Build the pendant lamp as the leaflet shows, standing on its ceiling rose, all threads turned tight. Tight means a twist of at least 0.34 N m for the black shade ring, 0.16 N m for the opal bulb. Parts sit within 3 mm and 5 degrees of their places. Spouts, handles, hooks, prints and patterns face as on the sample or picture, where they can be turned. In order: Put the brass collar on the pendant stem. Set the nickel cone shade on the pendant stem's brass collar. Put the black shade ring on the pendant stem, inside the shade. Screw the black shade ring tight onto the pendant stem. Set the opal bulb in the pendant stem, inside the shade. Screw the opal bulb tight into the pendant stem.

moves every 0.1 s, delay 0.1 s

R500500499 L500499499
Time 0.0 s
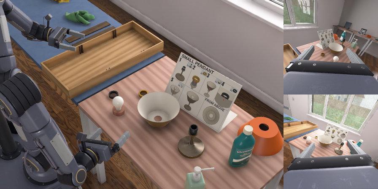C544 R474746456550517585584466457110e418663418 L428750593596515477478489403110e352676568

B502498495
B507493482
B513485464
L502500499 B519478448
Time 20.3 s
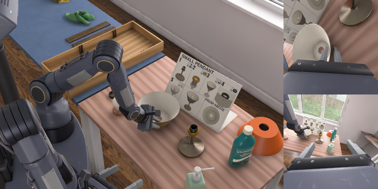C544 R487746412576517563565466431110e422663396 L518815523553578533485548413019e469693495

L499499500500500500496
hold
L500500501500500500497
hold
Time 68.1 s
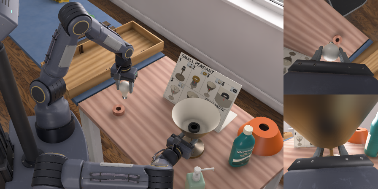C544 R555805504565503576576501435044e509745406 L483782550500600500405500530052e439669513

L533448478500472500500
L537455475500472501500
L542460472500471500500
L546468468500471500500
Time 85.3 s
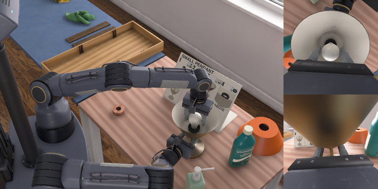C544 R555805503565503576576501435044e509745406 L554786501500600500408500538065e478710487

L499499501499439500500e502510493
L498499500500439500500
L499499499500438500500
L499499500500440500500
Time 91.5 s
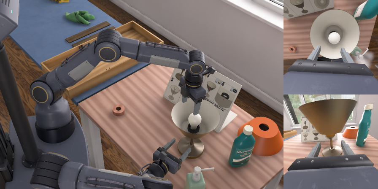C544 R539804484565503576576500435068e506741391 L545763501500600500548500412068e468689507

R495499495 L492497501
hold
hold
hold
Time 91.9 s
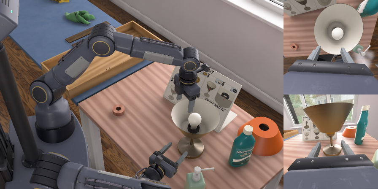C544 R536804481565503576576500435068e506740388 L541762502500600500548500412068e464685508

hold
hold
hold
hold
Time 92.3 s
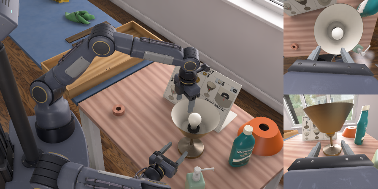C544 R536804481565503576576500435068e506740388 L541762502500600500548500412068e464686508

hold
hold
hold
hold
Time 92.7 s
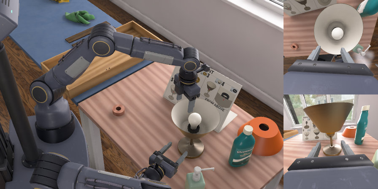C544 R536804481565503576576500435068e506740388 L541762502500600500548500412068e464686508

done
